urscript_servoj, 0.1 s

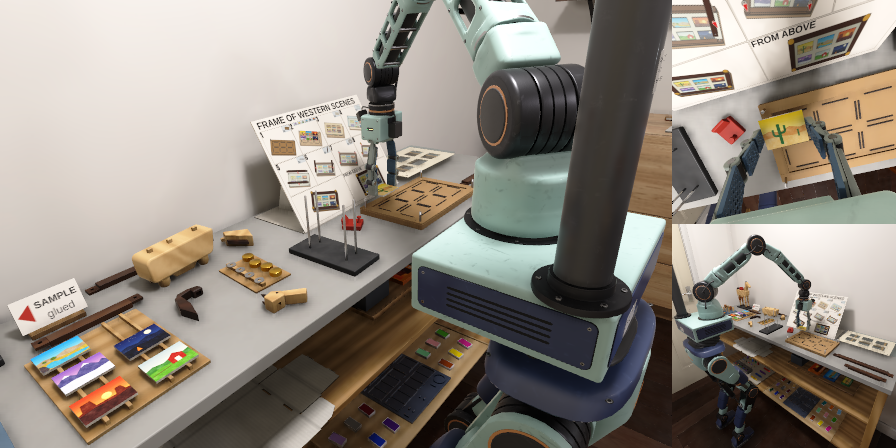R joints 40 48 9 85 -8 47 -29, 501 -322 81, 1 0 -100, 1 -100 0, 71. Torso joints 384. Base. Camera -164 573 477, 62 -66 -41, -75 -66 -6
servoj([0.7042, 0.8406, 0.1517, 1.4874, -0.1455, 0.8192, -0.5124])
rq_move(124)
set_torso([0.384])
set_base([0.000, 0.000, 0.0000])

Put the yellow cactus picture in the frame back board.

servoj([0.7409, 0.8791, 0.1455, 1.4588, -0.1511, 0.8037, -0.5520])
rq_move(138)
